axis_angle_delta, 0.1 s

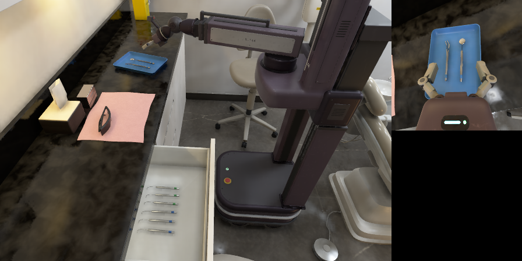R 683 -154 358, 80 -9 -60, -23 -96 -17, 70. Camera 353 1057 914, 5 -73 -68, -100 -7 0

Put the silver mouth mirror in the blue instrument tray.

position: 0.0 0.0 3.0; rotation: -0.04 -1.00 -0.03 0.5
